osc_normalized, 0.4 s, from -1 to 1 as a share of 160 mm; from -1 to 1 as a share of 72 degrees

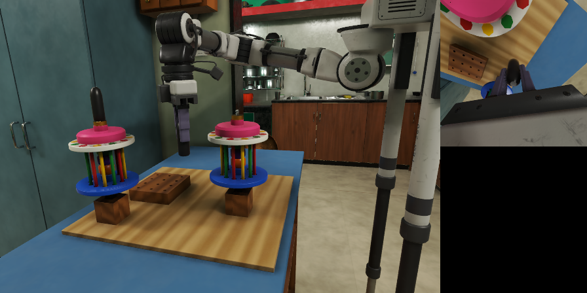R 634 294 1040, 0 0 -100, -65 76 0, 26. Base. Camera 351 862 1172, 31 -92 -25, -95 -31 -4

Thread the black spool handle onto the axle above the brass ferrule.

[-0.241, -0.239, 0.479, -0.005, 0.000, 0.098, 1.00, 0.000, 0.000, 0.000]
